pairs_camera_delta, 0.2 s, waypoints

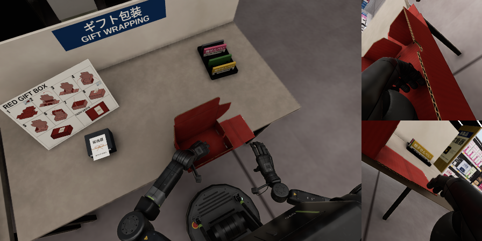R 382 192 1072, -12 -15 98, -17 -97 -17, 96, tips 15 -27 115, 21 120 115, 4 121 116, -13 121 112, -28 117 92. L 91 173 1035, -8 26 96, -85 48 -20, 62, tips 15 -7 124, 21 -83 125, 4 -86 125, -12 -86 122, -27 -89 109. Base. Camera 1818, 1 -39 -92

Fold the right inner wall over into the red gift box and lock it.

R: position x=-1 y=+19 z=+32 rotation rx=-0.1 ry=+0.0 rz=+0.0 thumb thumb_x=+0 thumb_y=-2 thumb_z=-2 index index_x=+0 index_y=+2 index_z=-2 middle middle_x=+0 middle_y=+2 middle_z=-2 ring ring_x=+0 ring_y=+2 ring_z=-1 little little_x=+0 little_y=+1 little_z=-1 | L: position x=-3 y=+9 z=+14 rotation rx=-1.1 ry=-1.2 rz=+0.4 grip=+5 thumb thumb_x=+0 thumb_y=+0 thumb_z=+1 index index_x=+1 index_y=-12 index_z=+0 middle middle_x=+0 middle_y=+1 middle_z=+0 ring ring_x=+0 ring_y=+1 ring_z=+0 little little_x=+0 little_y=+0 little_z=+0 | base forward=+0 left=+0 turn_left=+0.0
